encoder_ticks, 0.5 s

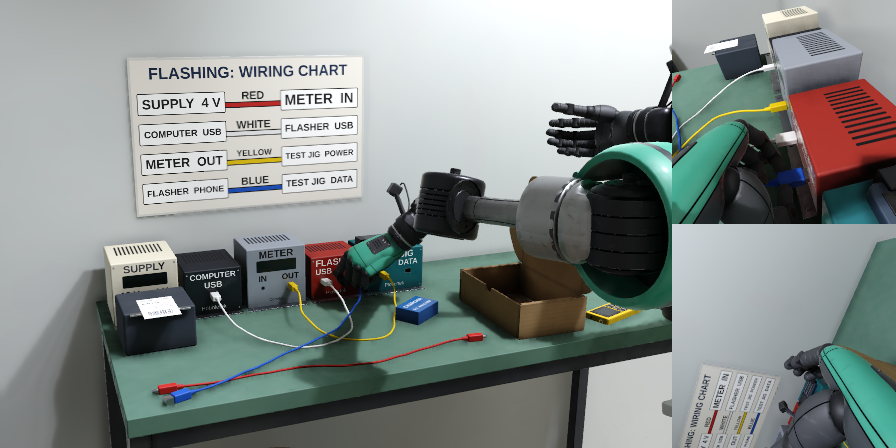R joints 117 47 -86 138 -153 74 17, 502 6 378, 61 79 11, 75 -53 -39, 96, tips 15 -12 123, 21 106 124, 4 106 125, -13 107 122, -28 104 102. L joints 98 20 -105 50 -129 84 -36, 734 293 32, 46 9 -88, 13 -99 -4, 3, tips 16 -33 107, 18 -59 109, 7 -45 63, -10 -43 56, -22 -42 50. Torso joints 174. Base. Camera -612 847 527, 90 -35 -25, -36 -93 0
3375,2586,1072,3623,305,2893,2246,96,15,-12,123,21,106,124,4,106,125,-13,107,122,-28,104,102,3164,2281,853,2615,577,3001,1643,3,16,-33,107,18,-59,109,7,-45,63,-10,-43,56,-22,-42,50,174,0,0,2048

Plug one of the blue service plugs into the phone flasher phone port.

3374,2587,1071,3622,304,2890,2246,96,15,-12,123,21,106,124,4,106,125,-13,107,122,-28,104,102,3153,2224,860,2512,583,2988,1625,0,20,-58,90,25,-34,89,7,-45,63,-10,-43,55,-22,-42,50,174,0,0,2048
